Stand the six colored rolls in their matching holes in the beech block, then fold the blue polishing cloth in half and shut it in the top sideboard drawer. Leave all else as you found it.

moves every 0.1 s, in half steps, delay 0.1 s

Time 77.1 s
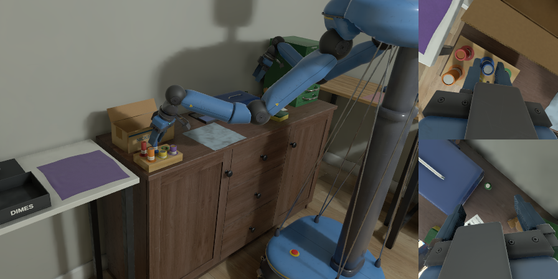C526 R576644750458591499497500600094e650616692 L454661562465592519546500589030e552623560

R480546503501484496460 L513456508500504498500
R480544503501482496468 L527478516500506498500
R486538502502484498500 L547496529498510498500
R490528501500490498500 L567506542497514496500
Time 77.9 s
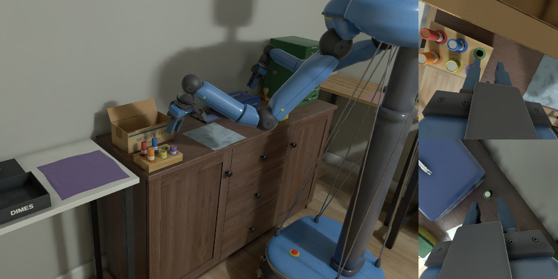C526 R570658751462592492479500598035e645609696 L473655574471593521559500581030e563632565

L529504516
L511502506
hold
hold
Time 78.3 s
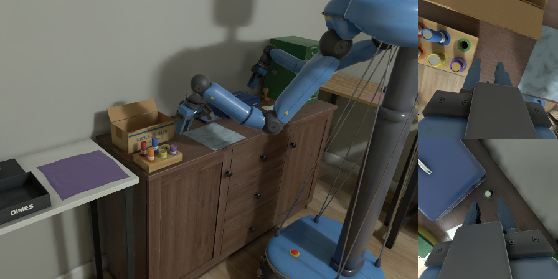C526 R570658750462592492479500598035e645610695 L480656579472594522563500578030e568635567

L500498500
hold
R500502500500500500497
R496512499
R490524498
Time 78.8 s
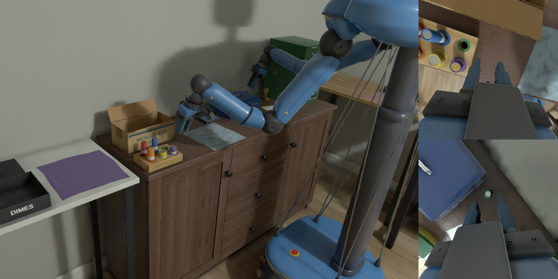C526 R570658750462592492479500598035e645610695 L480656579473594522563500578030e568635567

R483536496
R481542497500500500497
R483536496
R488526498
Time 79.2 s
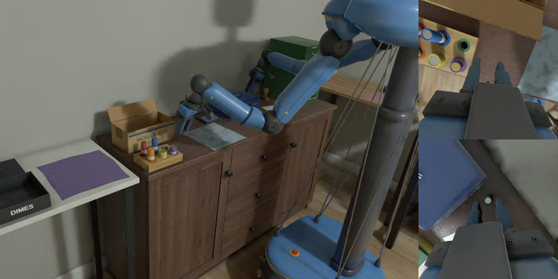C526 R567666750462592491479500598029e643607696 L480656579473594522563500578030e568635567

hold
R500502500
hold
R500498500500500500471
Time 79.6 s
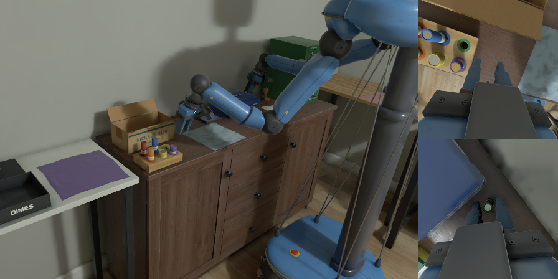C526 R565669749462592492479500598029e642605696 L480656579473594522563500578030e568635567

R500498500
hold
hold
hold
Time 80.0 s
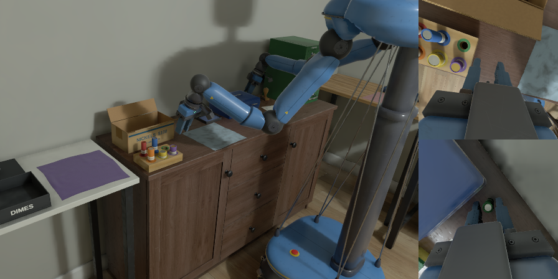C526 R565669749462592492479500598026e642605696 L480656579473594522563500578030e568635567

hold
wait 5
R502498498
hold
hold
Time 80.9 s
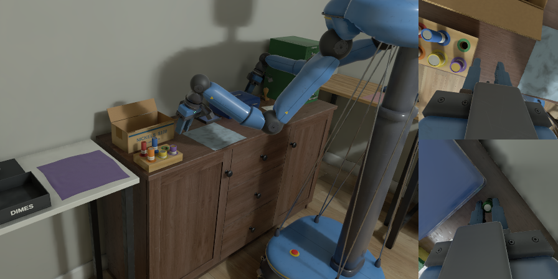C526 R565669749462592492479500598017e642606696 L480656579473594522563500578030e568635567

hold
R500486500
R500470500
R508460501
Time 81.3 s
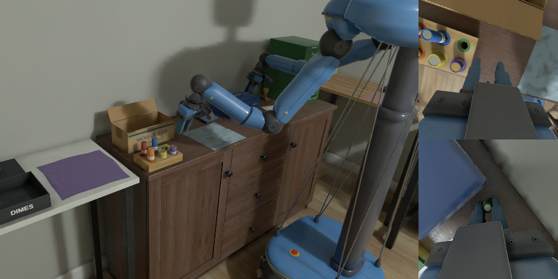C526 R565668749462592492479500598017e642606696 L480656579473594522563500578030e568635567

R516454502
R525452502
R531454501
R528466500
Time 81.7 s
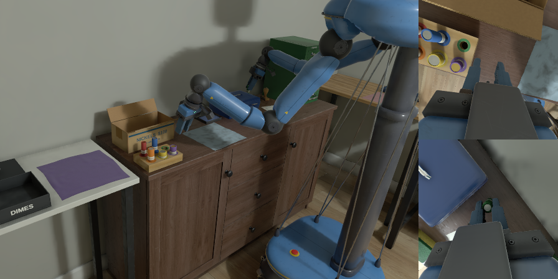C526 R569658750462592492479500598017e644609695 L480656579473594522563500578030e568635567

R518476501
R508486501
hold
hold
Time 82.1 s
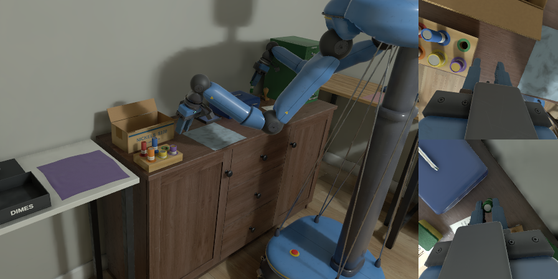C526 R573653750462592492479500598017e647611695 L480656579473594522563500578030e568635567

hold
hold
R502496500 L502496500
R502484500e502488500 L500484500e500486500
R502470500e502472500 L500470500e500468500
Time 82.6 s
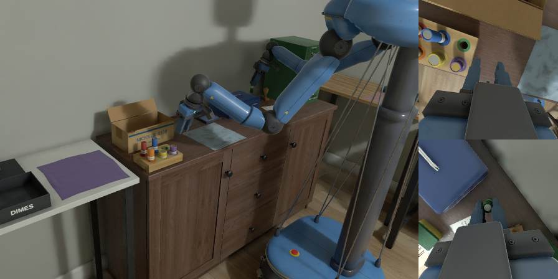C526 R573652750462592492479500598017e647611695 L480655579473594522563500578030e568635567

R500456500e500460500 L500456498e498458498
R502448500e500458500 L502448498e496458499
R502450500e500460500 L502452500e498458498
R500456500e500460500 L500458500e500460500
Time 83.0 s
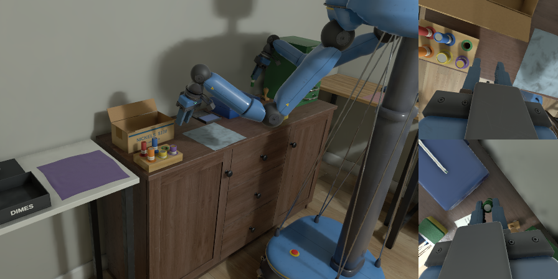C526 R573642750462592492479500598017e647604695 L480645579472594522563500578030e567627567

R500460500e500462500 L500462500e500460500
R500462500e500462498 L500464500e500460500
R500462498e502462498 L502464500e502460500
R500460498e500460498 L502460500e500460500
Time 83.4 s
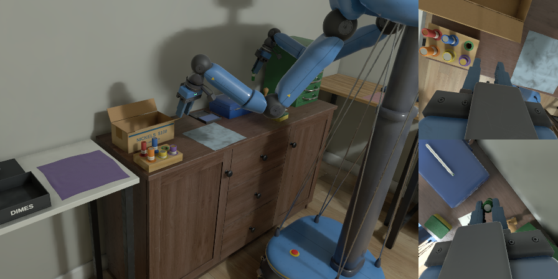C526 R573634750462592492479500598017e647595695 L480636579473594522563500578030e567618567

R500458500e500460500 L500458500e500460500
R502468500e502464500 L500468500e502462500
R502482500e502474498 L500484498e504472499
hold
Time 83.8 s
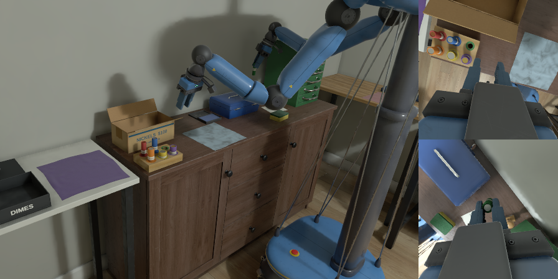C526 R573626750462592492479500598017e647586695 L480629579473594522563500578030e568609567

hold
hold
hold
hold
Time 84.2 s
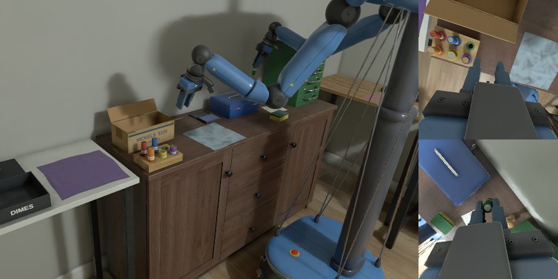C526 R573626750462592492479500598017e647585695 L480629579473594522563500578030e568608567

B500502500
R500498500 L502498500 B500507500
B500514500
B500521501
B500528501
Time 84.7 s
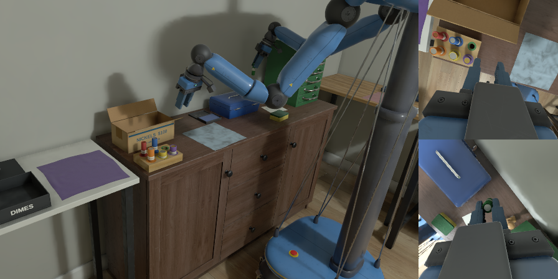C526 R571626749462592491479501598017e645584693 L478628577472594522563501578030e566608565

R495496495502500500500 B500534501
B500539501
B500543501
B500547501
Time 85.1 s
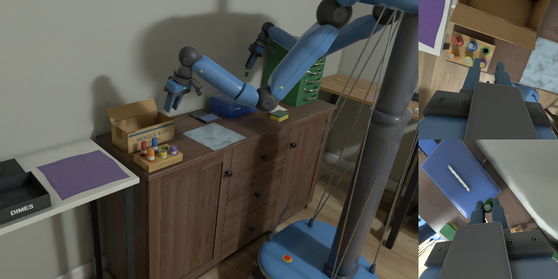C526 R559626738462592492479500598017e633585683 L467629566472594522563500578030e555608555

B500551501
B500554501
B501556501
B501557501
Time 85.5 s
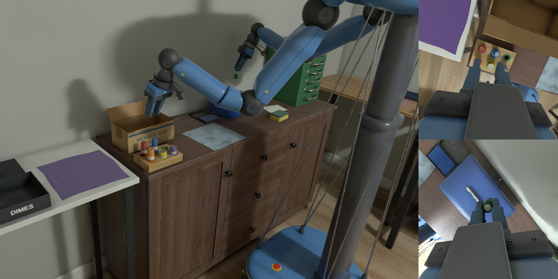C526 R543626723462592492478500598017e617585668 L451629551472594522562500578030e539608539

B500559501
B500559501
B500557501
B500555502
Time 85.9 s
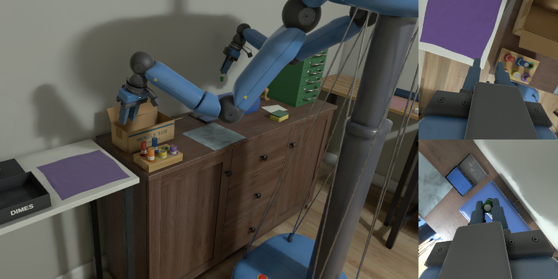C526 R523626705462592492478500598017e597585650 L431629532472594522562500578030e520608521

B500553502
B501550501
B501545500
R502500502 B500540501
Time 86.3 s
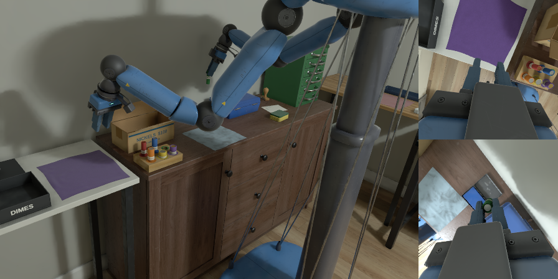C526 R504626688462592492478500597017e579585634 L414629515472594522562500579030e502608505

B500535501
B500530501
B500524500
B500518500
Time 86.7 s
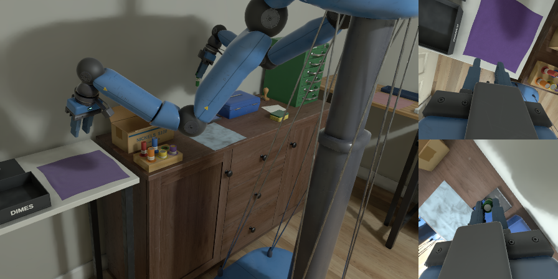C526 R492626677462592492477500597017e567585623 L402629504472594522562500579030e491608494

B500511500
hold
hold
hold
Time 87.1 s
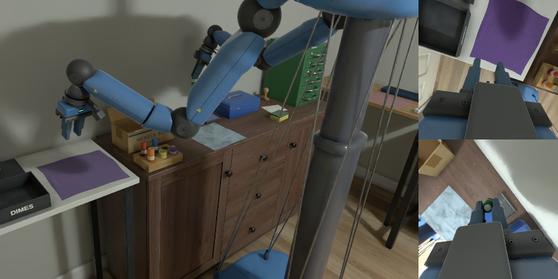C526 R488626673462592492477500597017e563585619 L397629500473594522562500579030e487608490

hold
hold
hold
R499500480
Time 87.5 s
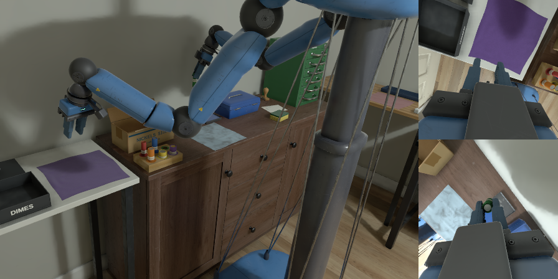C526 R489626674462592491477500597017e563585620 L399629501472594521562500579030e487608490

R500504462
R501508439
R500508419
R495510402
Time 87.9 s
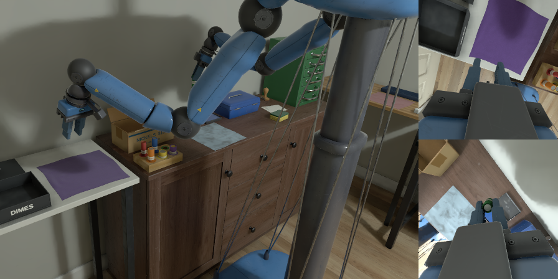C526 R488627666462592492477500597017e565591614 L398629500472594522562500579030e487608490

R490510394
R488512393498500498500
R490512392497500496500
R492510392497500496500
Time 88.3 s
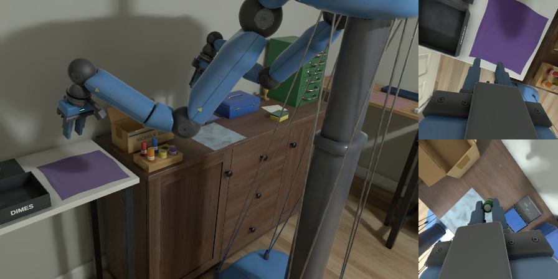C526 R487630643462592492478500597017e568601601 L398629500472594522562500579030e487608490

R494508394497502496500
R496508391497500496500
R496508391497500496500
R496510391499500496500
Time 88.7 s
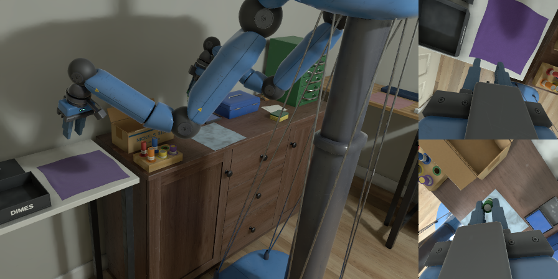C526 R485632619465593491478502598017e570607588 L398629500472594521562500579030e487608490

R492512392
R481516398
R465520404500500500500
R450524410501500504500
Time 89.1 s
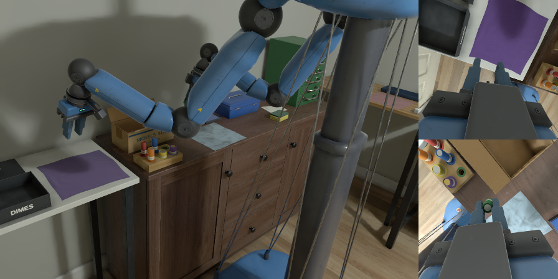C526 R483635595467594491478502598017e572611578 L398629500472594522562500579030e487608490

R439526418501502506500
R437526429501502506500
R443522442501500506500
R457514456501500506500
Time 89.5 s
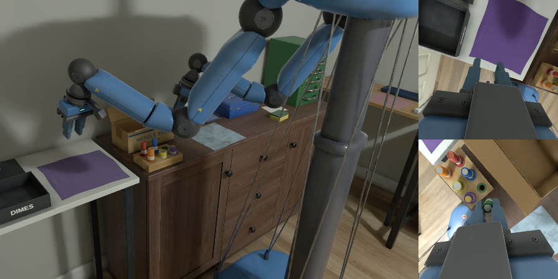C526 R470641577465593492479500598017e567609571 L398629500472594522562500579030e487608490

R473508472
R488504488
hold
R500498500
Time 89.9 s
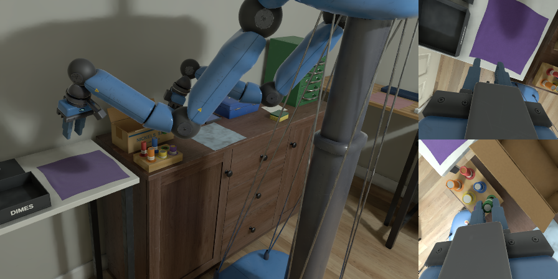C526 R464644570462592493480499598017e564607569 L398629500472594522562500579030e487608490

hold
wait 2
R500498502
R501498504
hold
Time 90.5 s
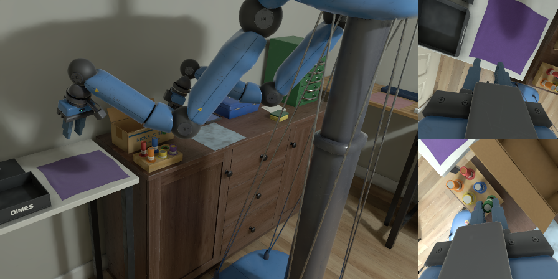C526 R463644570462592492479500598017e564607569 L398629500472594522562500579030e487608490

hold
hold
R504514501
R509530503
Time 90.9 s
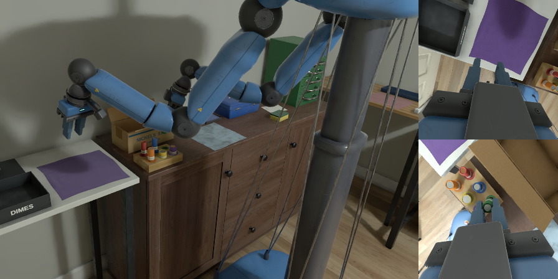C526 R463644570462592492479500598017e564607569 L398629500472594522562500579030e487608490

R509546503
R507556503
R502552502
R500544500
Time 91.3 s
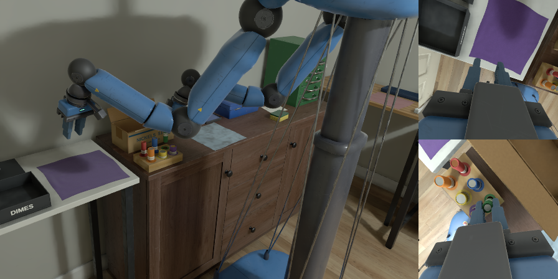C526 R465655571462592492479500598017e566608569 L398629500472594522562500579030e487608490

R502538500
R502534500
R502530500
R502526500
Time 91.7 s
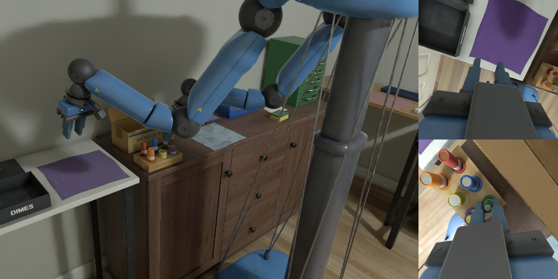C526 R465664571462592492479500598017e567609569 L398629500472594522562500579030e487608490

R500514500
hold
hold
R500500502500500500510
R500500502500500500509
